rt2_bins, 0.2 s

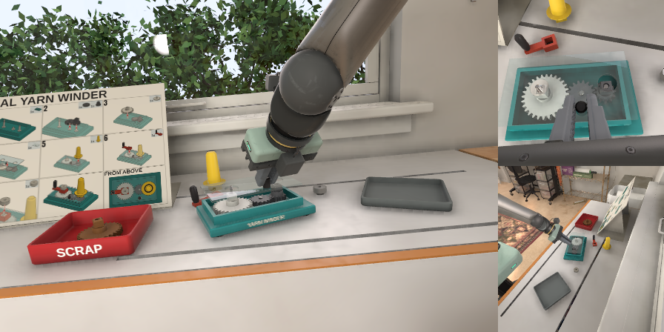R 438 364 81, 66 25 -71, 34 -94 0, 13. Camera -106 393 242, 97 0 -24, -2 -100 -9

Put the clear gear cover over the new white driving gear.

0 128 128 124 128 128 128 255
